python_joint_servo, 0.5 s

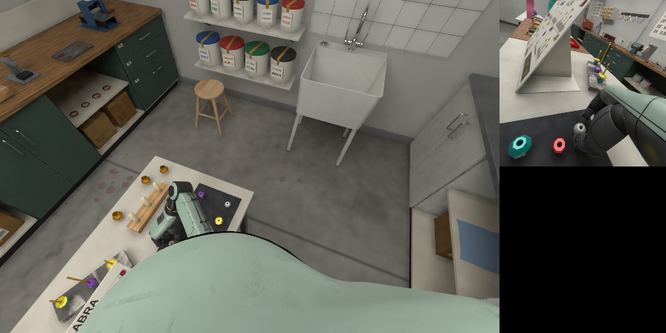R joints -11 14 70 38 -95 -82, 443 203 20, -26 -3 -97, -14 99 0, 11, tips 19 34 149, 21 75 150, 8 52 83, -13 49 74. Torso joints 841. Base. Camera 98 -23 953, 53 -18 -83, -32 -95 0
arm.servo_j([-0.196, 0.239, 1.214, 0.667, -1.653, -1.436])
arm.gripper.move(0.011)
arm.move_thumb(0.019, 0.034, 0.149)
arm.move_index(0.021, 0.075, 0.150)
arm.move_middle(0.008, 0.052, 0.083)
arm.move_ring(-0.013, 0.049, 0.074)
torso.move(0.841)
base.move(0.000, 0.000, 0.000)

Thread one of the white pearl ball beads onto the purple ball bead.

arm.servo_j([-0.207, 0.227, 1.308, 0.678, -1.708, -1.378])
arm.gripper.move(0.000)
arm.move_thumb(0.020, 0.039, 0.147)
arm.move_index(0.021, 0.070, 0.149)
arm.move_middle(0.008, 0.052, 0.081)
arm.move_ring(-0.013, 0.050, 0.072)
